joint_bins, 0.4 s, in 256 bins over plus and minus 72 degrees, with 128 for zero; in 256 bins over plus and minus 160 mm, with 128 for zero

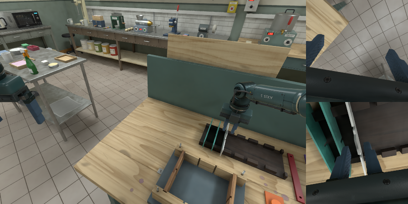R joints 88 34 -117 49 -72 69 42, 595 -348 93, 0 0 -100, -50 -86 0, 24. L joints 133 68 -125 104 -74 92 -149, 421 371 316, 1 0 -100, 0 100 0, 110. Torso joints 510. Base. Head 0 36. Camera 117 0 594, 81 0 -59, 0 -100 0

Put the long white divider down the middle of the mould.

122 126 129 123 128 124 126 57 128 128 128 128 128 128 128 255 128 128 128 128 128 128
